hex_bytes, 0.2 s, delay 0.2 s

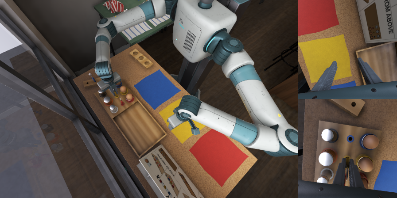R -232 816 428, 0 100 0, 78 0 63, 11. L 145 726 189, -1 100 1, -85 0 -52, 66. Base. Camera 892, 0 91 42, 100 1 0

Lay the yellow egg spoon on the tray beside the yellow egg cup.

8047FC848800800800EEA8008008008008008007B3800800800
